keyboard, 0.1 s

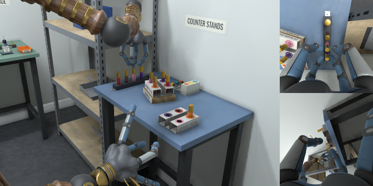R 31 548 788, 67 -1 74, -69 37 62, 40, tips 0 -30 179, 146 0 158, 0 30 179, -146 0 157. L -29 439 1394, 0 100 -1, -99 0 15, 35, tips 0 27 179, 28 0 179, 0 -27 178, -28 0 179. Base. Camera 1366, 0 40 91, 100 0 0

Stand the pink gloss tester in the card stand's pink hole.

L> f7 w1 x3 thumb 0 -3 0 index -3 0 0 middle 0 2 0 ring 3 0 0
